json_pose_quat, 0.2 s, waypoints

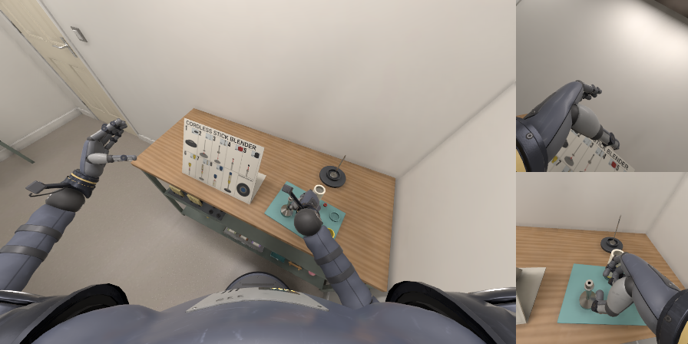R 434 -156 166, 36 28 -89, 62 -78 0, 18, tips 17 24 106, 17 70 108, 7 44 74, -10 40 66, -21 39 59. L 502 385 436, 43 -90 6, -80 -41 -43, 96, tips 15 12 123, 21 -106 124, 4 -106 125, -13 -107 122, -28 -104 102. Camera 122 0 810, 57 0 -82, -1 -100 0
{"right": {"position": [0.434, -0.156, 0.166], "rotation": [0.075, -0.918, -0.321, -0.221], "gripper": 0.018, "thumb": [0.017, 0.024, 0.106], "index": [0.017, 0.070, 0.108], "middle": [0.007, 0.044, 0.074], "ring": [-0.010, 0.040, 0.066], "little": [-0.021, 0.039, 0.059]}, "left": {"position": [0.502, 0.385, 0.436], "rotation": [0.242, 0.487, -0.484, 0.686], "gripper": 0.096, "thumb": [0.015, 0.012, 0.123], "index": [0.021, -0.106, 0.124], "middle": [0.004, -0.106, 0.125], "ring": [-0.013, -0.107, 0.122], "little": [-0.028, -0.104, 0.102]}}

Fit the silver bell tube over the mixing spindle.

{"right": {"position": [0.435, -0.154, 0.162], "thumb": [0.017, 0.023, 0.106], "index": [0.016, 0.070, 0.108], "middle": [0.007, 0.044, 0.073], "ring": [-0.010, 0.040, 0.065]}}
